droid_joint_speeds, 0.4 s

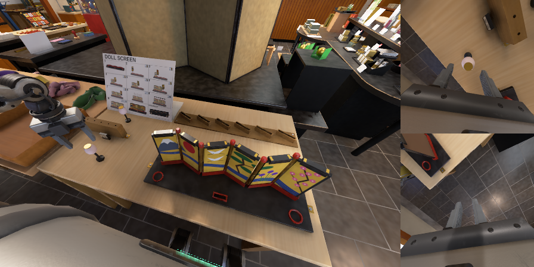R joints 129 78 -119 100 -81 98 -45, 390 -430 262, 0 0 -100, 91 -42 0, 24. L joints 94 103 -103 105 -93 81 48, 289 522 127, 0 0 -100, 71 -70 0, 62. Torso joints 395. Base. Head 16 48. Camera 116 22 506, 64 18 -74, 28 -96 0

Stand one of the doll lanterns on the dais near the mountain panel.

[0.00, 0.00, 0.00, 0.00, 0.00, 0.00, 0.00, 0.77, -0.13, -0.07, -0.15, -0.02, -0.07, -0.30, 0.07, 0.44, 0.000, 0.000, 0.000, 0.000, 0.00, 0.00]
